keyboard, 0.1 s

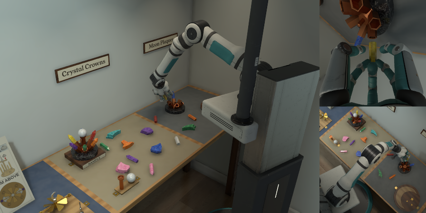R 28 858 1812, 15 69 71, -92 -16 35, 34, tips 0 -41 147, 38 -12 147, 10 10 145, 12 -17 103, -11 -5 145. Camera 1776, 0 47 88, 100 -1 0

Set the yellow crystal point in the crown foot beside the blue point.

> f1 w1 x15
